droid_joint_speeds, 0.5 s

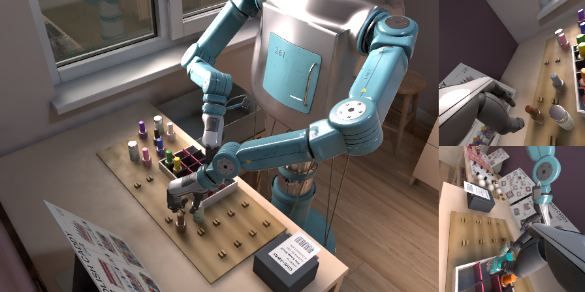R joints 39 20 -60 111 23 -74 28, 416 11 144, 3 3 -100, 76 64 4, 6, tips 15 31 124, 16 59 126, 7 45 63. L joints 82 27 -108 75 69 -26 23, 577 86 124, 4 -4 -100, -76 64 -6, 17, tips 15 -24 125, 15 -69 126, 6 -43 74. Torso joints 396. Base. Camera 947 677 922, -49 -59 -64, -78 63 1

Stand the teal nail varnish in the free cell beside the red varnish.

[-0.03, 0.00, -0.01, -0.04, -0.03, 0.05, -0.01, 1.00, 0.000, 0.000, 0.000, 0.000, 0.000, 0.000, 0.000, 0.000, 0.000, 0.00, 0.00, 0.00, 0.00, 0.00, 0.00, 0.00, 0.83, 0.000, 0.000, 0.000, 0.000, 0.000, 0.000, 0.000, 0.000, 0.000, 0.000, 0.000, 0.000, 0.000]
